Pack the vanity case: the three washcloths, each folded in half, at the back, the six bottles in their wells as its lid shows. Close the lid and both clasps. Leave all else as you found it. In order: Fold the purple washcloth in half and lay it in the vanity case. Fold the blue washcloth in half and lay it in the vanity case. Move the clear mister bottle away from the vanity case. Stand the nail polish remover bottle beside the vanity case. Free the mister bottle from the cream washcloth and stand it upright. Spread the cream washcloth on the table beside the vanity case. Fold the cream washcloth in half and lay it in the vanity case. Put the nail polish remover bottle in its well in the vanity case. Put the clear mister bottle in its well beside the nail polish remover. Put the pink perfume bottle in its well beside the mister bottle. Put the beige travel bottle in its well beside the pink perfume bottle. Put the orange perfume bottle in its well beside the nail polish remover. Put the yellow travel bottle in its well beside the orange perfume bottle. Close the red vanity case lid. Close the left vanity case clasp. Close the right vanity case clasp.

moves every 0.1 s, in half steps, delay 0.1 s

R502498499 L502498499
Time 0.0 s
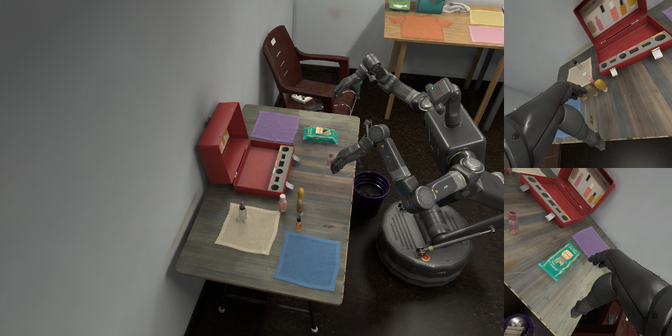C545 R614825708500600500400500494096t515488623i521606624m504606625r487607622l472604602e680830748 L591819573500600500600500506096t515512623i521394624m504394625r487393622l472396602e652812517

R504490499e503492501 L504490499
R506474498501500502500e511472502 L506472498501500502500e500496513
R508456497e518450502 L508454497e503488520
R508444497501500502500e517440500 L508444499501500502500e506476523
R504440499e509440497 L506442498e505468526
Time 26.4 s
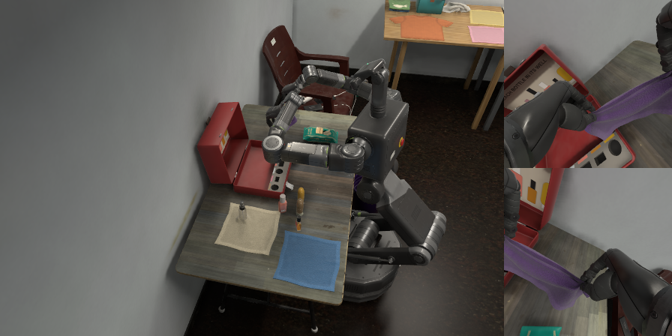C545 R536834707497600492410500543001t515535624i522550625m508551625r488547621l472549609e628818724 L517834667504600507590500457000t517464625i521448626m502451624r487454622l472451609e512798577

R519492445500508500500m497487493 L506490449500508500500
R518490443500508500500 L506490451500510500500
R517490445499508498500 L506492451500510500500e493494449
R518492447499508498500 L506492451499508498500
R518492447500508500500 L505492454499508498500
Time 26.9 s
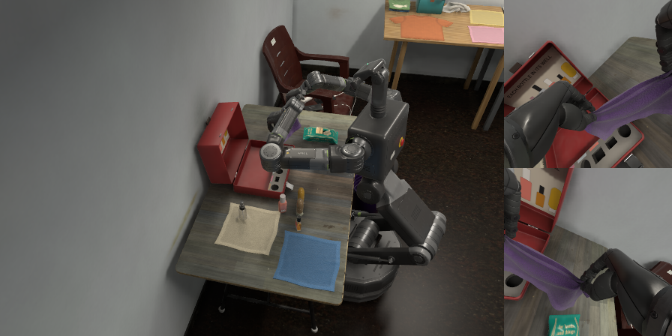C545 R541832693496600492413500550001t515535624i521550625m507551625r488547621l472549609e624818722 L519832654504600507587500450000t517464625i521448626m502451624r487454622l472451609e509797564

R516492450500506500500 L505492454500508500500
R515492457500506500500 L505492460500506500500
R512494466e481494494 L504494469498504501500
R509496476499502498500e487488500 L504496480498504501500
R506496487499502498500e494486502 L502496489
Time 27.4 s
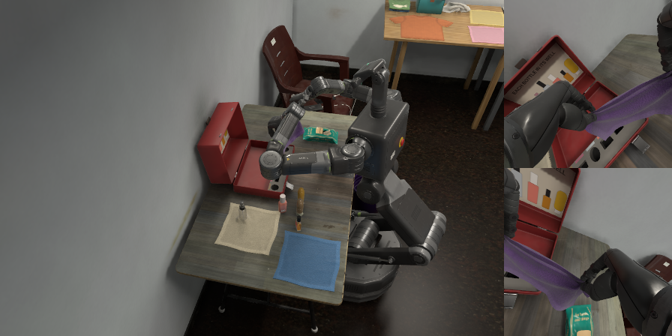C545 R544830682495600493416500554000t515535624i521550625m507551625r488547621l472549609e619818720 L520830644504600507584500446000t517464625i521448626m502452624r487454622l472451609e509798555

R504496494e498490501
L503498497
hold
hold
hold
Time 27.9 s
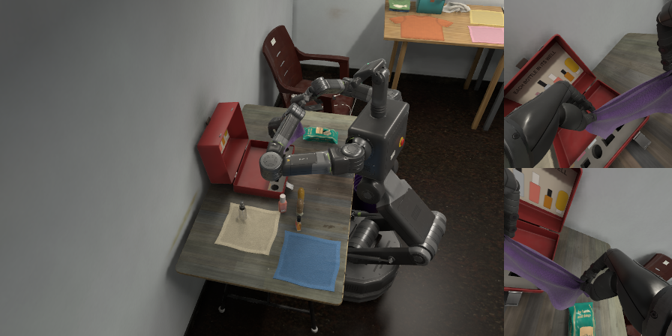C545 R545830681496600493417500555000t515535624i521550625m507551625r488547621l472549609e619817721 L520830643504600507584500445000t517464625i521448626m502452624r487454622l472451609e509797554

hold
hold
L503498501
hold
hold
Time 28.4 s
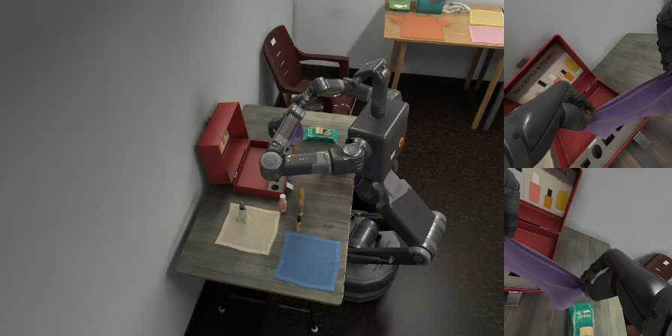C545 R545830681496600493417501555000t515535624i521550625m507551625r488547621l472549609e619817721 L520830643505600507584500445000t517464625i521448626m502452624r487454622l472451609e509797554

hold
hold
B500500505
B500500518
B500499535
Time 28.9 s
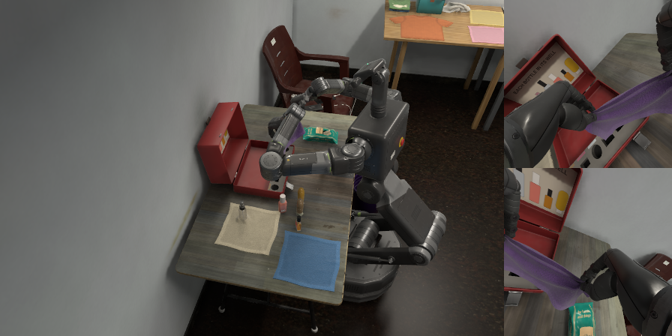C545 R545830681496600493416501555000t515535624i521550625m507551625r488547621l472549609e618817721 L520830643504600507584500446000t517464625i521448626m502452624r487454622l472451609e509797554

B500499550
B500498560
B500498564
R502498499 B500499564
B500499559
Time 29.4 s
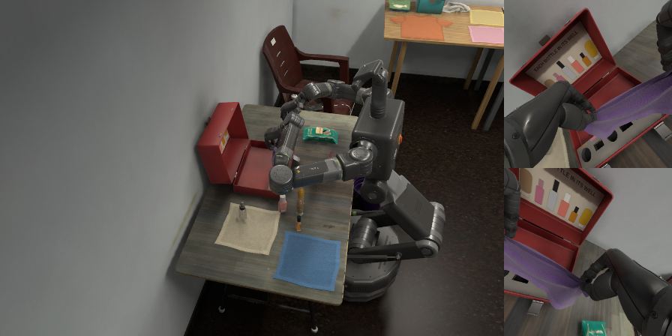C545 R531830663497600492408501538000t515535624i521550625m507551625r488547621l472549609e596817717 L514830622503600507593500462000t517464625i521448626m502451624r487454622l472451609e520797532

B500499549
Lt506453473i496529485m503511495 B500499533
B500499515
Lm502512494
Lt505452472m501512493
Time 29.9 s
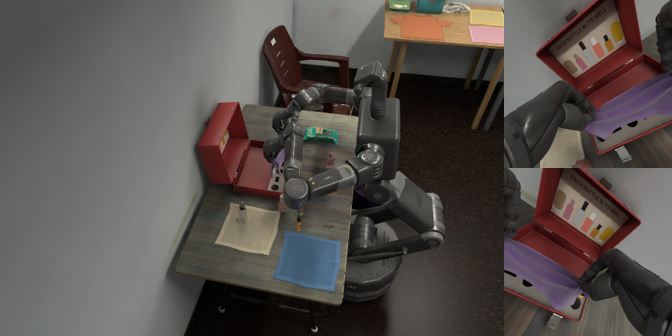C545 R522830647499600492403501523000t516535624i521550626m507550625r488547621l472549609e578817710 L512830604502600508597500477000t517464625i522448626m505451625r487454622l472451609e532797516

hold
hold
Lm503512493
hold
hold
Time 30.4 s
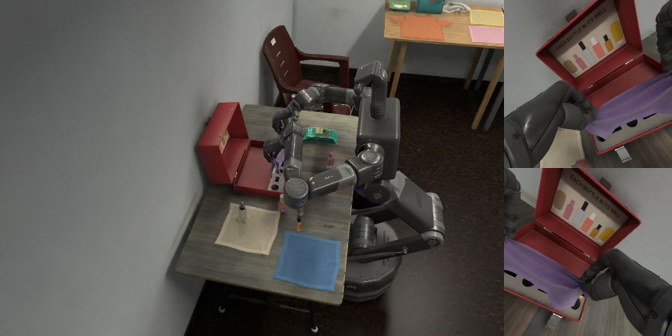C545 R522830648499600492403501523000t516535624i521550626m507550625r488547621l472549609e578817710 L512830604502600508597500477000t517464625i522448626m502451625r487454622l472451609e532797516

hold
hold
hold
hold
R504500499 L504500499
R504502499 L506502498
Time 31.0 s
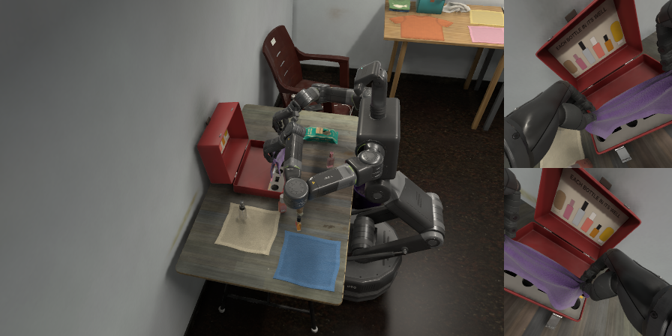C545 R522830648499600492403501523000t516535624i521550625m507550625r488547621l472549609e578817710 L512830604502600508597500477000t517464625i522448626m502451625r487454622l472451609e532797516

R508506499 L508506497
R512510498 L510510499
R514514497 L512514498
R516516497 L516518497
R516518497 L515520495
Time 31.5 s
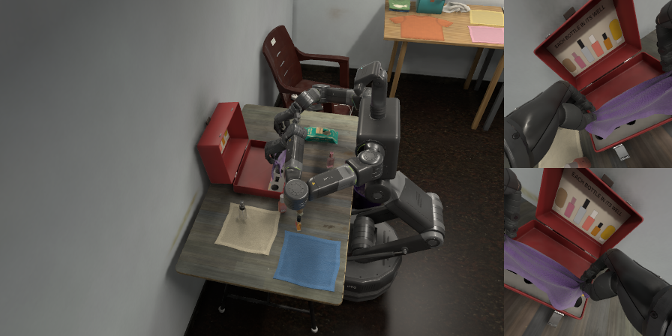C545 R524833647499600492403501523000t516535624i521550625m507550625r488547621l472549609e580819711 L514833604502600508597500477000t517464625i522448626m502451625r487454622l472451609e532799516

R514520497 L513520495
R510520499 L509520497502500499500
R506520500 L506520500
R501520502 L500518500
R494518502 L496518501
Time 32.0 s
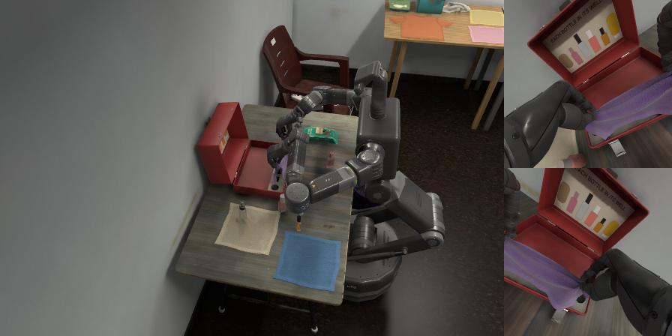C545 R527839647499600492403501523000t516535624i521550625m507550625r488547621l472549609e582822711 L516839603502600509597500477000t517464625i522448626m502451625r487454622l472451609e533803515

R489516504 L490516501
R486516503 L484516503
R482516504 L482516504
R482516504 L482516504
R483516506 L482516504
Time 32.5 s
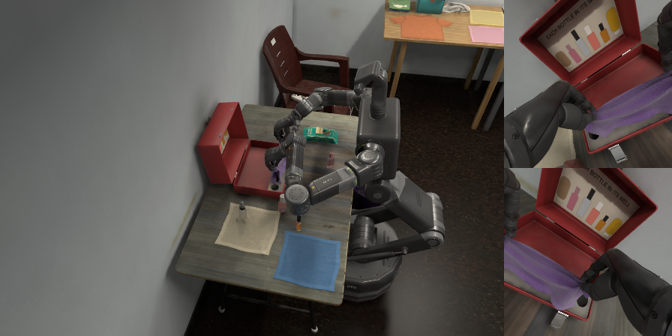C545 R523844648499600492403501524000t516535624i521550625m507550625r488547621l472549609e583824711 L512844604503600508597500477000t517464625i522448626m502451625r487454622l472451609e534806515

R483516506 L482516504
R480516505 L480516505
R480514505 L480514505
R480514505 L480514505499500498500
R481514507499500498500 L480514505e498498505
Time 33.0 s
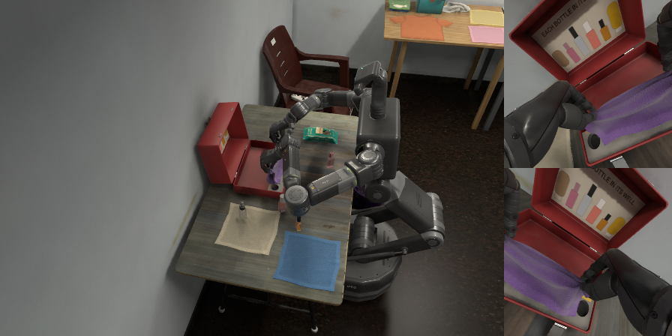C545 R517849649499600492403501523000t516535624i521550625m507550625r488547621l472549609e583826710 L507849605503600508597499477000t517464625i522448626m502451625r487454622l472451609e533808516

R479514505 L478514503499500498500
R479512505499500498500 L479512505
R480514505499498498500 L480514505499500498500
R480514505499498498500 L480514505499500498500
R480514505499500498500 L479514505499500498500
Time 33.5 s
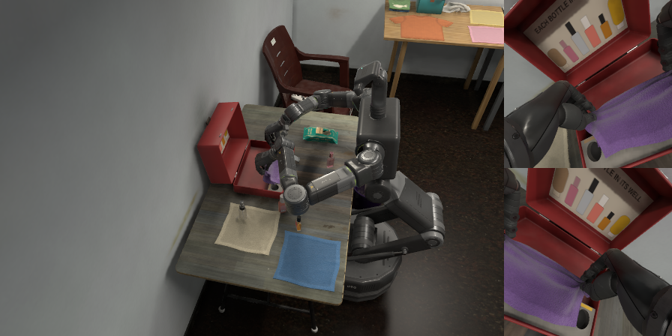C545 R511853650501600491403503523000t516535624i521550625m507550625r488547621l472549609e583827709 L501853607505600508597497477000t517464625i522448626m502451625r487454622l472451609e533808518

R480514505499500498500 L480514505499500498500
R479514507499500498500 L480514505499500498500
R479514507499500498500 L480514505499500498500
R480514505499500496500e492496494 L479514505499502498500
R480514505 L478514503499500496500
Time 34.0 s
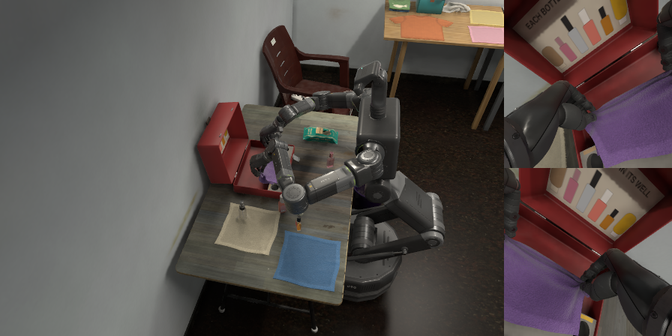C545 R505858652504599490403506523000t516535624i521550625m507550625r488547621l472549609e581827707 L495858608507599507597494476000t517464625i522448626m502451625r487454622l472451609e532810521

R479512505499500498500 L480514505
R479514505499500498500 L480514505501500497500
R480514505499500498500 L480514505499502498500
R480514505499500498500 L480514505499500496500
R480514505499500496500 L480514505
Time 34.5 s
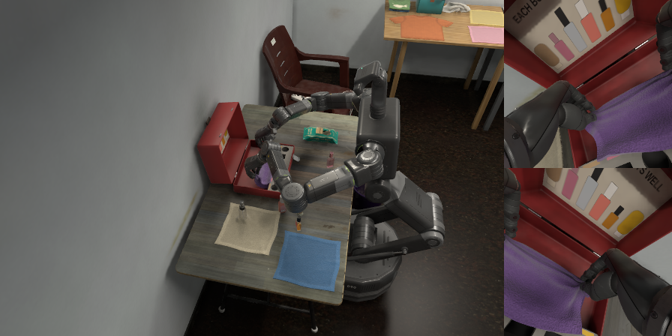C545 R500862653506599490403509523000t516535624i521550625m507550625r488547621l472549609e579827705 L490862609510599506597492476000t517464625i522448626m502452625r487454622l472451609e532811524

R481514507 L480514505499500498500
R481514507499498498500 L480516505499500498500
R482516504499498498500 L482516504499500496500
R482516504499500498500 L482516504
R483516506501500497500 L482514504499500498500
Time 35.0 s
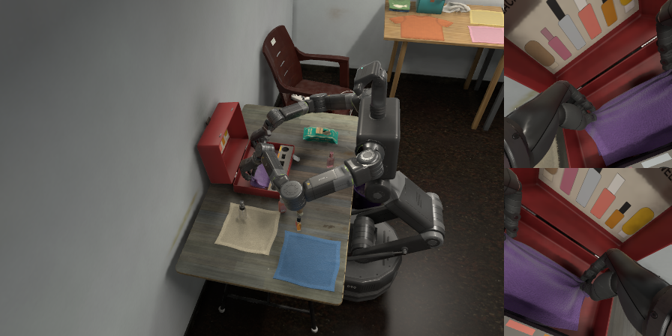C545 R495867654509599489403512522000t516535624i521550625m507550625r488547621l472549609e577828702 L484867611514599505596488476000t517464625i522448626m502452625r487454622l472451609e531813528

R487512505501500497500 L486514503
R488508502499500498500 L488510502499500498500e497498510
R492506503 L494504500
L496500501
R500500500 L500500500
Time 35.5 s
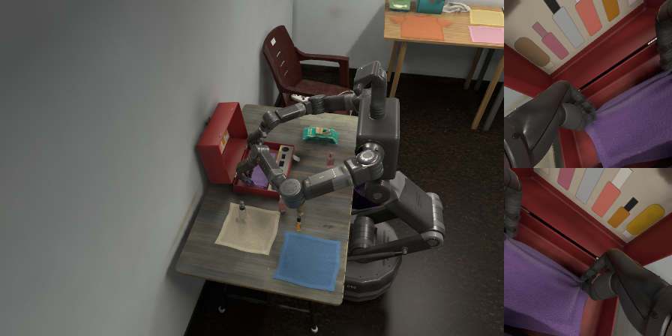C545 R491870655512599488403514522000t516535624i521550625m507550625r488547621l472549609e575828700 L480870611515599505596486476000t517464625i522448626m502452625r487454622l472451609e530813531

hold
R502498499
hold
Rt506544476 L502498499t505452473
Rt505539480i497479489m498491494r500502501l499503500 Lt504458478i496524488m502508495r500497500l499498500
Rt502520492i499496497m497503498r499509501l498509501 Lt501479491i498507496m501497498r500492500l499493501
Rt500496499i499513500m498513500r499521502l499519500 Lt499504498i499489500m501486500r499482500l499482501
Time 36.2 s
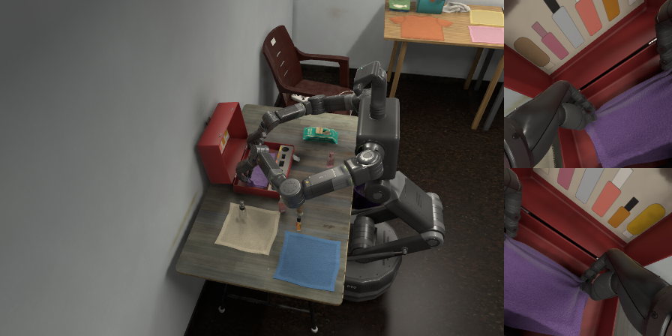C545 R491870655511599488403514522000t515535624i522551626m505551625r487549622l472550609e575828700 L480870612515599505596486476000t517464625i522447626m502451625r487452622l472450609e530813531

Rt500489500i499517501m500514500r500515500l500516500 Lt498512499i499490498m501484501l501481500
Rt500486501i500517499m500515501r501508499 Lt498514499i499485498m502484500r501491499
Rt499491501i500509499m500508500r501505499l502506499 Lt499510500i500490499m501491500r501493500
Rt500497500i500502499m500507500 Lt500503500i500495500
Ri500499500m500505501 Lt500499501i500500501m501494502
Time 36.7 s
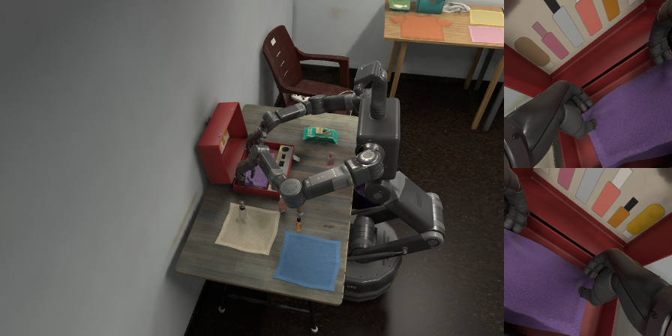C545 R491870655511599489403513522029t515524624i521570625m504566624r488568622l472570609e575828700 L481870611515599505596487476029t515476624i521430625m504434624r488433621l472429609e530813531

Rt500501500l500501500 Li500501501m501494502
Rm500506501 Lt500499500m501493501
Rm499506501 Lm500493501
hold
Rm499507502 Lm500492502
Rm500507502
R499498503 L498496501
R499492503 L498492501m500492501
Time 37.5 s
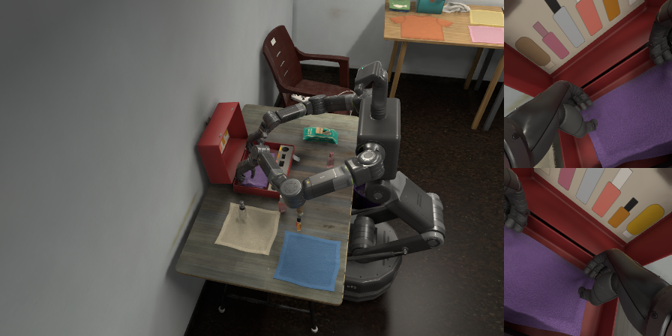C545 R491870655511599489403513522028t515525624i521569625m504568625r488569622l473571609e575828700 L481870611515599505596487476028t515475624i521431626m504432625r488431622l472429609e530814531

R499484503500500500500 L496484501502502499500
R500474500501500502500m500506501 L498474501503502501500
R504462499499500504500 L502462499501500504500
R508452497500500506500m500499500e500480513 L508452499502500506500
R514448497503500508500m500496499 L515448499503500508500m500503500
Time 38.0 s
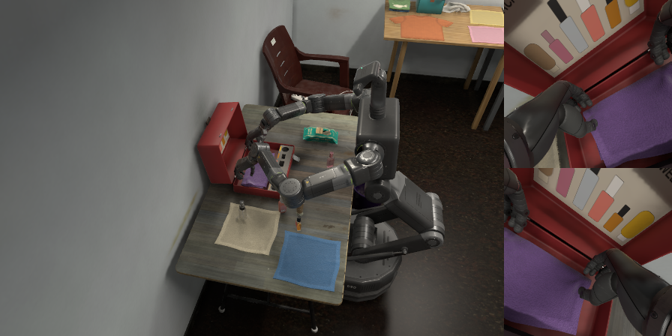C545 R491863655508599489403511522031t515525624i521569625m504574626r488569622l473571609e575826701 L480863611513599506596489476032t515475624i521431626m504425626r488431622l472429609e530811529

R520446495503500508500m500495499 L520446495503500508500m500506499
R523448494503502508500 L523448494501500508500
R524448496503502508500 L523448494501498508500
R525450493501500508500 L525448493503498508500e500478483
R525450493501500508500 L525448493503500508500e500476483
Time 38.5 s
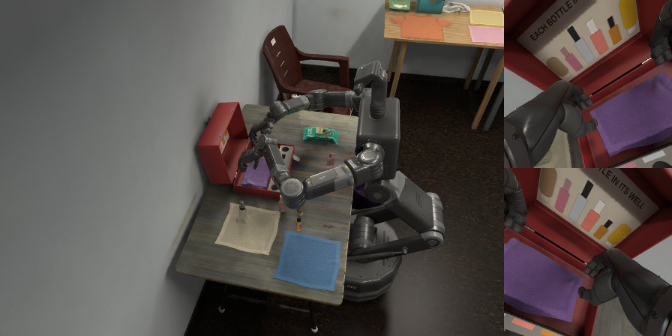C545 R496850654500600491403503523029t515525624i521569625m504569625r488569622l473571609e576822705 L486850610505600508597497477029t515475624i521431626m504431625r488431622l472429609e530806524

R528450495 L528450495502500506500e501478485
R530450494501500502500 L530452494
R529452492 L530452494
R531454491 L531454491
R532454493 L531454491
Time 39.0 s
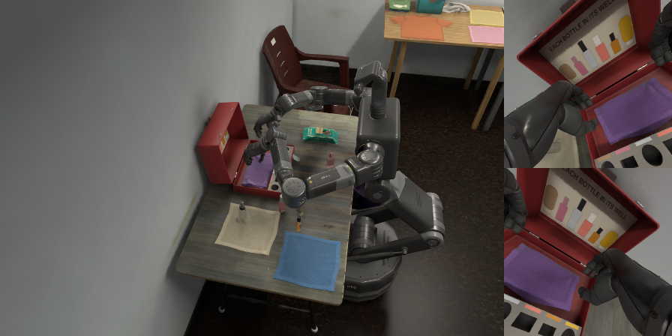C545 R503838652498600491403500523029t515525624i521569625m504569625r488569622l473571609e577819707 L492839609502600509597500477029t515475624i521431626m504431625r488431622l472429609e531801521

R530454494 L532456493
R527462493 L526460495
R521468495 L521468495
R516478497 L516478497
R510484499 L509484497
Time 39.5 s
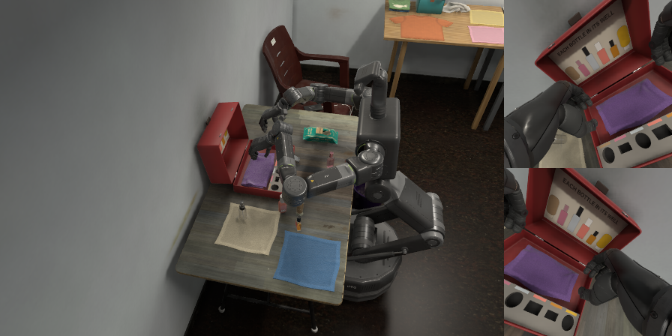C545 R510828651498600491403500523029t515525624i521569625m504569625r488569622l473571609e576815708 L499829607502600509597500477029t515475624i521431626m504431625r488431622l472429609e531797519

R506490498 L508490497
hold
hold
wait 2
B498504500
B494510500
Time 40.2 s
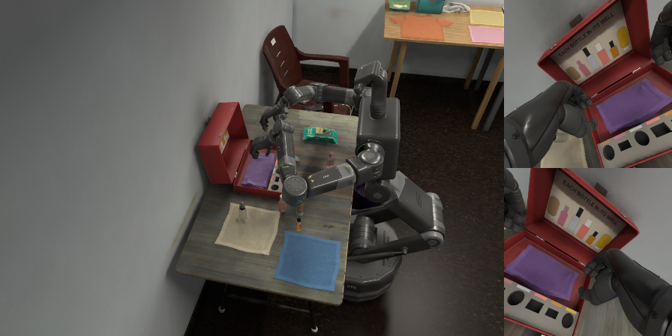C545 R510827651498600491403500523029t515525624i521569625m504569625r488569622l473571609e575814708 L500828607502600509597500477029t515475624i521431626m504431625r488431622l472429609e531796518

B490516500
L504496494 B486523501
L502496495 B482529501
B479535500
B476541500
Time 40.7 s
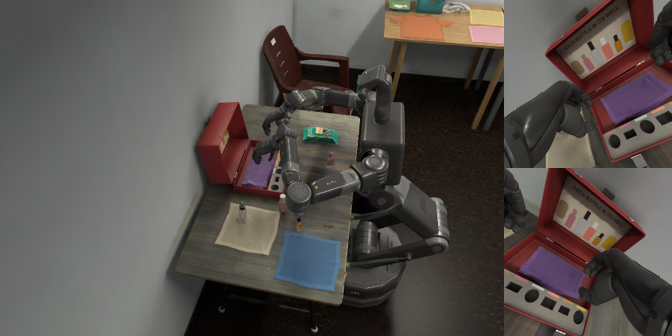C545 R514827638498600491403500523029t515525624i521569625m504569625r488569622l473571609e580814692 L504827593502600509597500477029t515475624i521431626m504431625r488431622l472429609e536796503

B473545501
B470550501
B468553500
B466556500
B465558501
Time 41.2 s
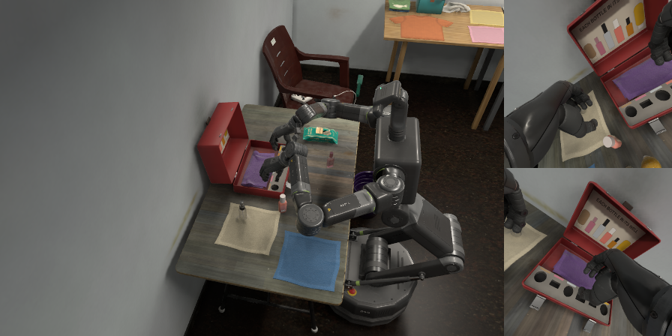C545 R522827611498600491403500523029t515525624i521569625m504569625r488569622l473571609e587814669 L512827567502600509597500477029t515475624i521431626m504431625r488431622l472429609e543796479

B464560501
B463561501
R503496497 B463561501
B464560500
B465559500
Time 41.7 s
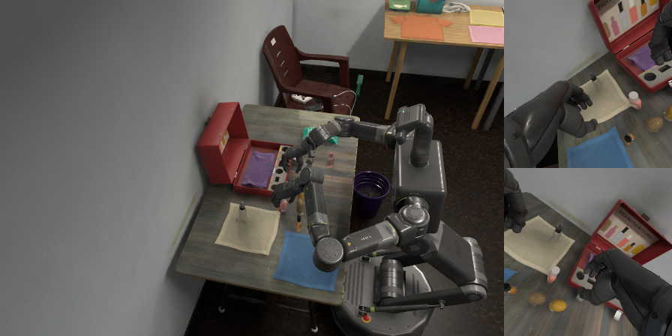C545 R534827574498600491403500523029t515525624i521569625m504569625r488569622l473571609e599814632 L524827530502600509597500477029t515475624i521431626m504431625r488431622l472429609e555796443

B466557501
B466556501
B469551501
B471547500
B474543500
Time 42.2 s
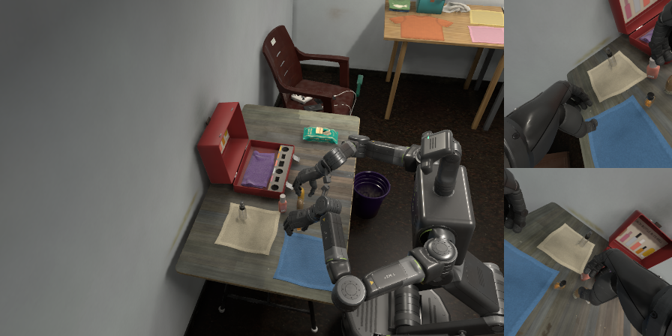C545 R546827536498600492403500522029t515525624i521569625m504569625r488569622l473571609e611814592 L536827492502600509597500477029t515475624i521431626m504431625r488431622l472429609e568796403

B477538500
B481532501
B484527501
B488521500
B492514500
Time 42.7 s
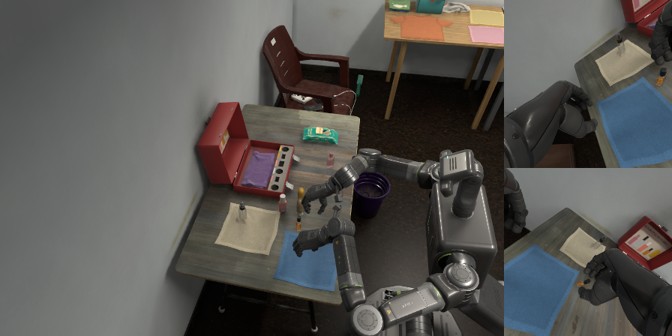C545 R552827516498600491403500522029t515525624i521569625m504569625r488569622l473571609e617814574 L542828472502600509597500478029t515475624i521431626m504431625r488431622l472429609e574796384

B495507500
hold
hold
hold
hold
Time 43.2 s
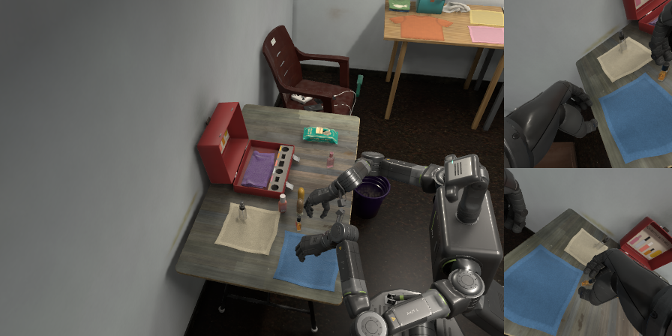C545 R553827514498600491403500522029t515525624i521569625m504569625r488569622l473571609e618814572 L543828470502600509597500478029t515475624i521431626m504431625r488431622l472429609e575796382

hold
hold
hold
hold
R502502499t500494500i500506500m500506500r500506500l500506500 L502502499t500506500i500494500m500494500r500494500l500494500
R501508497t500491500i500509500m500509500r500509500l500508500 L500508500t500509500i500491500m500491500r500491500l500491500
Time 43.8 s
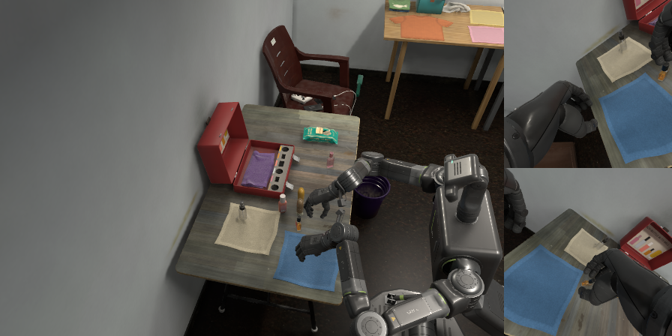C545 R553827514498600491403500522029t515525624i521569625m504569625r488570622l473572609e618814572 L543828469502600509597500478029t515475624i521431626m504431625r488431622l472429609e575796382

R501520497t500492500l500507500 L499520498r500492500l500492500
R499530496500502500500 L497530497500502500500
R499544496 L495542498
R498552494l500501500 L495550498
R496556495500502500500 L495556498498502501500
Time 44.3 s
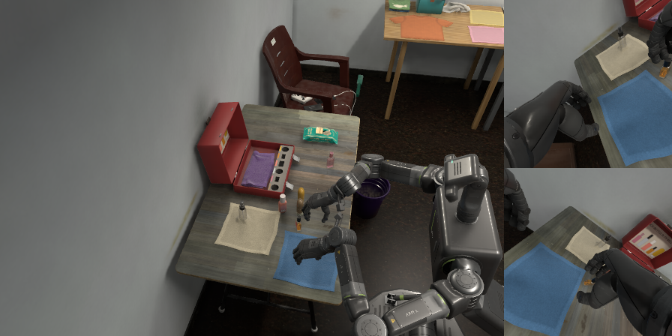C545 R553836513498600491403500523047t515516624i521578625m504578626r488578622l472580609e620819571 L542836469503600509597500477047t515484624i521422626m504422625r488422622l472420610e576801381

R496558495 L492558496
R498560494501502502500 L495558498501502502500
R501560496 L497560497e507524495
R501560497500502500500 L497560499
R499558498e515522499 L497558499
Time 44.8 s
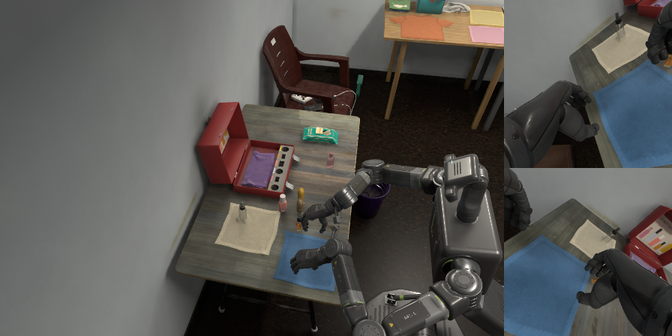C545 R552850511498600492403500524047t515516624i521578625m504578626r488578622l472580609e622826570 L540850468502600508597500475047t515484624i521422626m504422625r488422622l472420610e577807380

R499560498e515520499 L502560499
R502560499 L502560499
R504558501 L502558499
R503554501 L502554499
R500546500 L503546501
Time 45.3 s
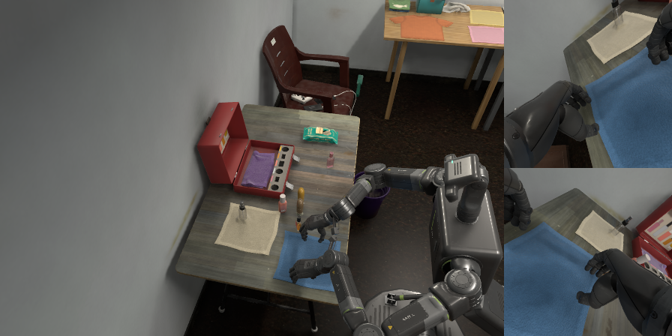C545 R551867511498600492403500525047t515516624i521578625m504578626r488578622l472580609e626832570 L540867468502600508597500475047t515484624i521422626m504422625r488422622l472420610e580815380

R501536497 L503536501
R502524499 L502524499
R503512501 L502512499
R502504499 L502504499
hold
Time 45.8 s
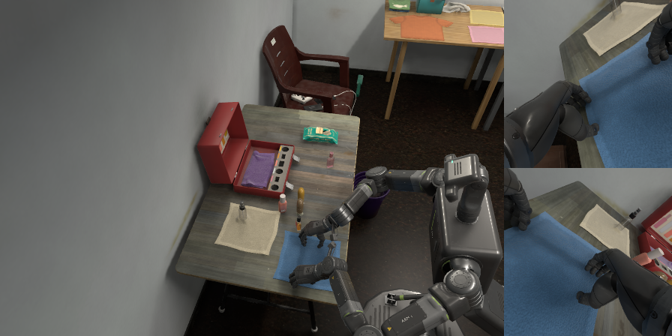C545 R551876511498600492403500525047t515516624i521578625m504578626r488578622l472580609e629836569 L540876468502600509597500475047t515484624i521422626m504422625r488422622l472420610e581820381

R502498499
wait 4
R502500499 L502500499
R500502500 L503502501
R502504499
R502502499 L501502502
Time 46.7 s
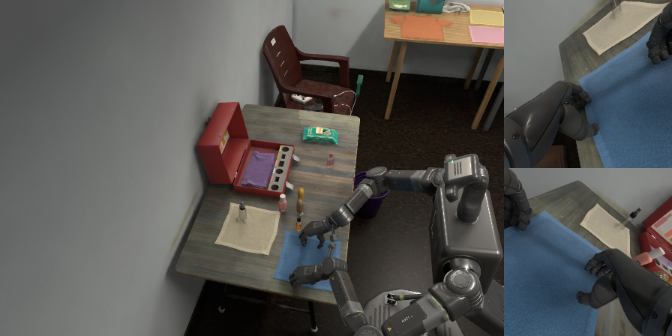C545 R551876511498600492403500525047t515516624i521578625m504578626r488578622l472580609e629836569 L540876468502600509597500476047t515484624i521422626m504422625r488422622l472420610e581820381

R502502499 L500502500
L502502499
R502502499 L502502499
hold
hold
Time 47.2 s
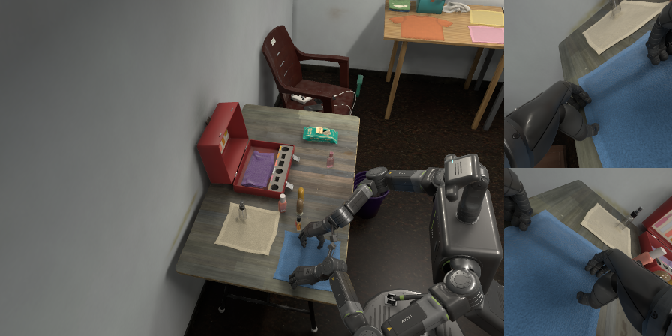C545 R551877511498600492403500525047t515516624i521578625m504578625r488578622l472580609e629837568 L540877468502600509597500475047t515484624i521422626m504422625r488422622l472420610e581820381

hold
Rt500505500i500495500m500495500r500495500l500494500 Lt500494500i500505500m500504500r500505500l500504500
R502502499
Rt500505500m500495500r500494500l500495500 Li500506500m500504500r500505500
Rt500504500i500496500m500495500r500494500l500495500 L502502499t500496500i500506500m500504500r500505500l500504500
Rt500504500i500496500m500495500r500494500l500495500 Lt500496500i500506500m500504500r500505500
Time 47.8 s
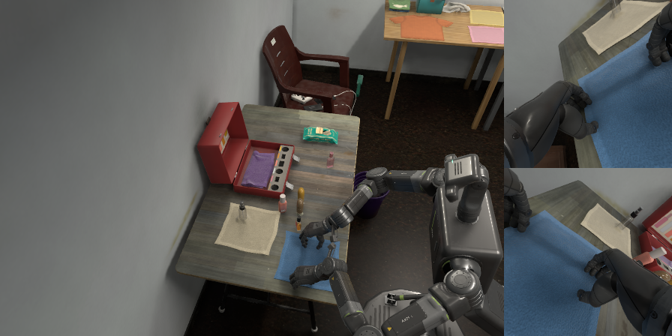C545 R551877511498600492403500525038t515520624i521573625m504573625r488572622l472574609e629837568 L540877468502600509597500475037t515479624i521428626m504426625r488427622l472424610e581820381

Rt500504500i500496500m500495500r500494500l500495500 Li500506499m500504500r500505500l500504500
Rt500505500i500496500m500496500r500494500l500495500 Lt500496500i500506500m500504501r500505500l500505500
Rt500505500i500496500m500496500r500494500l500495500 Lt500496500i500505500m500504501r500505500
R503502501t500505499i500496500m500496500r500494500l500495500 Lt500495500i500505500m500504500r500505500l500505500
Rt500505499i500496500m500496500r500494500l500495500 L502500499t500495500i500506500m500505500r500505500l500505500
